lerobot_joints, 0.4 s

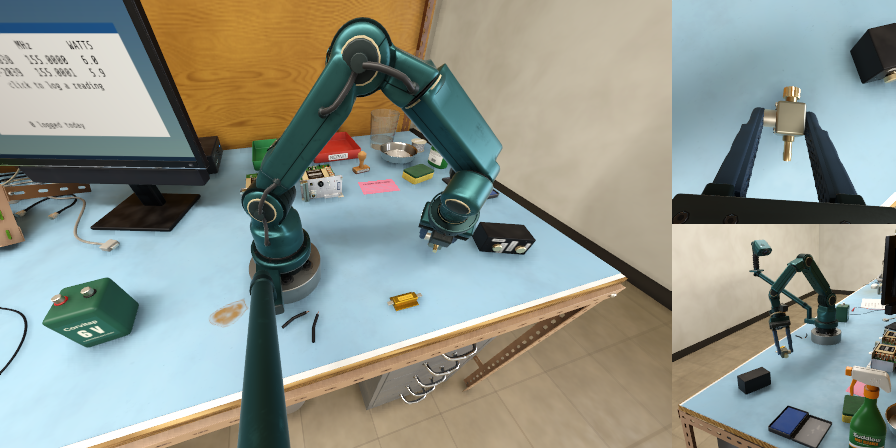R joints 23 30 101 46 47 77, 327 -39 65, 37 42 -83, 75 -67 0, 39. Camera 22 -319 414, 20 72 -66, 96 -27 0
{"j1.pos": 23.5, "j2.pos": 30.1, "j3.pos": 101.2, "j4.pos": 46.0, "j5.pos": 47.4, "j6.pos": 76.6, "grip.pos": 49}

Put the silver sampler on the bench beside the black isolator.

{"j1.pos": 17.7, "j2.pos": 32.8, "j3.pos": 107.2, "j4.pos": 62.7, "j5.pos": 20.8, "j6.pos": 90.4, "grip.pos": 0}
